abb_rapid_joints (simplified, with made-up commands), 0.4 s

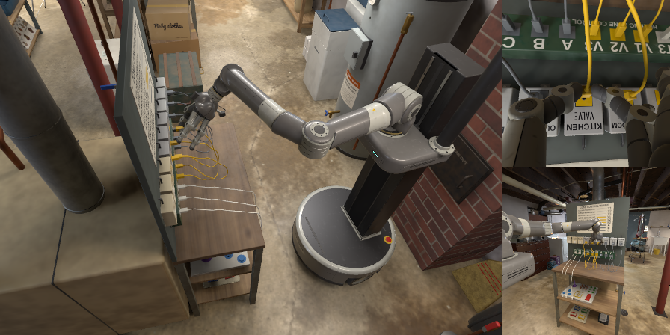R joints -17 91 -96 85 -15 -95 52, 828 -268 1048, 74 2 -68, 4 100 6, 8, tips 0 -16 175, 30 99 175, 0 15 177, -30 95 176. Torso joints 814. Base. Camera 893 680 1919, -23 -59 -77, -95 32 3
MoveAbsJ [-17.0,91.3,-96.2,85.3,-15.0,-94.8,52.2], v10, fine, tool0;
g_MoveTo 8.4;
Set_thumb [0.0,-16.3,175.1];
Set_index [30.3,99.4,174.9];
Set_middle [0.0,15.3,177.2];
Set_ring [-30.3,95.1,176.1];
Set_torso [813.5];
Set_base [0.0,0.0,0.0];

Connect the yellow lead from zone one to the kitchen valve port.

MoveAbsJ [-16.3,92.5,-97.5,83.4,-14.0,-94.2,53.5], v30, fine, tool0;
g_MoveTo 0.0;
Set_thumb [0.0,2.8,166.2];
Set_index [30.3,99.2,175.0];
Set_middle [0.0,-15.4,162.1];
Set_ring [-30.3,95.0,176.1];
Set_torso [816.5];
Set_base [0.2,0.0,0.0];
